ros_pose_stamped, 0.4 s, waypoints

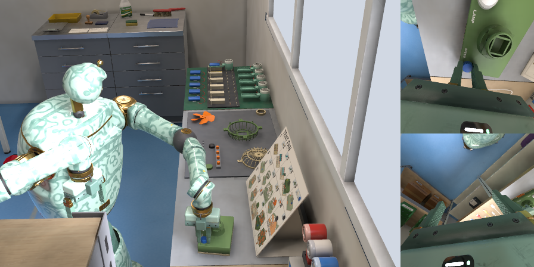R 377 -260 278, 0 0 -100, 0 100 0, 110. L 607 1 52, 1 0 -100, 92 38 1, 21. Base. Camera 1203 -938 1113, -46 73 -50, 86 52 -3
right_pose: {position: {x: 0.3770, y: -0.2599, z: 0.2780}, orientation: {x: 0.000, y: -1.000, z: 0.000, w: 0.001}}
right_gripper: {position: 0.1100}
left_pose: {position: {x: 0.6072, y: 0.0009, z: 0.0521}, orientation: {x: 0.555, y: 0.832, z: 0.005, w: 0.004}}
left_gripper: {position: 0.0207}
base: {forward: 0.0000, left: 0.0000, turn_left: 0.000}

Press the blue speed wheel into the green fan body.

right_pose: {position: {x: 0.3787, y: -0.2596, z: 0.2774}, orientation: {x: 0.000, y: -1.000, z: 0.000, w: 0.001}}
left_pose: {position: {x: 0.6071, y: 0.0027, z: 0.0450}, orientation: {x: 0.555, y: 0.832, z: 0.006, w: 0.000}}
left_gripper: {position: 0.0000}
base: {forward: 0.0000, left: -0.0001, turn_left: 0.000}
